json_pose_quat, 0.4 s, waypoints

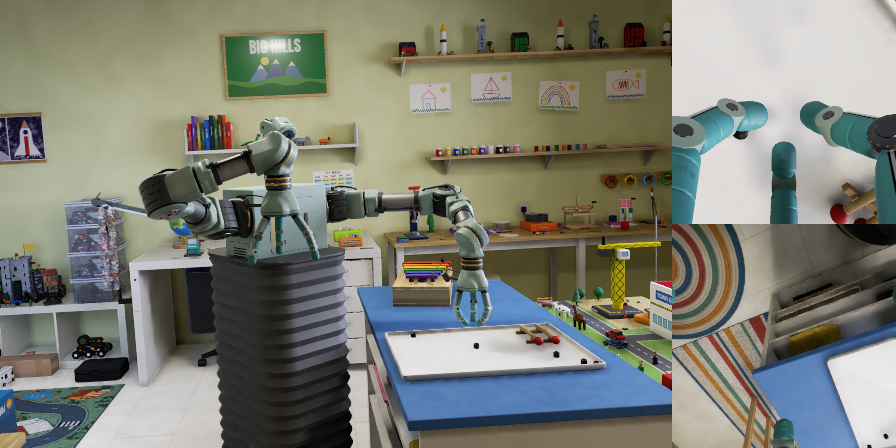R 443 -275 331, 0 0 -100, 0 100 0, 142, tips 0 -82 147, 71 41 147, -71 41 147. L 535 303 68, 0 0 -100, -56 83 0, 26, tips 0 21 146, 18 -11 147, -18 -10 147. Base. Camera 1637 -1097 557, -77 63 -11, 64 77 -5
{"right": {"position": [0.443, -0.275, 0.331], "rotation": [0.001, 0.000, -1.000, 0.000], "gripper": 0.142, "thumb": [0.000, -0.082, 0.147], "index": [0.071, 0.041, 0.147], "middle": [-0.071, 0.041, 0.147]}, "left": {"position": [0.535, 0.303, 0.068], "rotation": [0.002, 0.295, -0.956, -0.001], "gripper": 0.026, "thumb": [0.000, 0.021, 0.146], "index": [0.018, -0.011, 0.147], "middle": [-0.018, -0.010, 0.147]}, "base": [0.000, 0.000, 0.000]}

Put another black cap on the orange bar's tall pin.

{"right": {"position": [0.444, -0.276, 0.330]}, "left": {"position": [0.576, 0.263, 0.046], "rotation": [0.000, 0.294, -0.956, 0.001], "thumb": [0.000, 0.021, 0.147]}}
